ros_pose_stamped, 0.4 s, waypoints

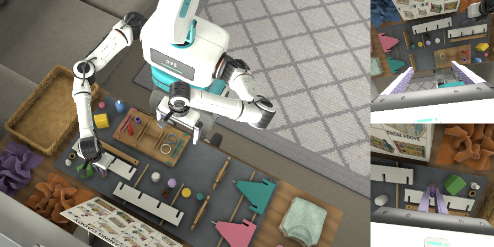R 595 -86 82, 0 0 -100, 3 -100 0, 15. L 403 177 389, 0 0 -100, 0 -100 0, 128. Base. Camera 904 443 1583, -40 -20 -89, -49 87 3
right_pose: {position: {x: 0.5946, y: -0.0862, z: 0.0818}, orientation: {x: -1.000, y: -0.015, z: 0.001, w: 0.001}}
right_gripper: {position: 0.0146}
left_pose: {position: {x: 0.4035, y: 0.1768, z: 0.3894}, orientation: {x: 1.000, y: 0.001, z: 0.000, w: 0.000}}
left_gripper: {position: 0.1280}
base: {forward: 0.0000, left: 0.0000, turn_left: 0.000}

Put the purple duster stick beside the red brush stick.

right_pose: {position: {x: 0.5909, y: -0.0865, z: 0.1179}, orientation: {x: -1.000, y: -0.015, z: 0.001, w: 0.001}}
right_gripper: {position: 0.0065}
base: {forward: -0.0001, left: 0.0000, turn_left: 0.000}
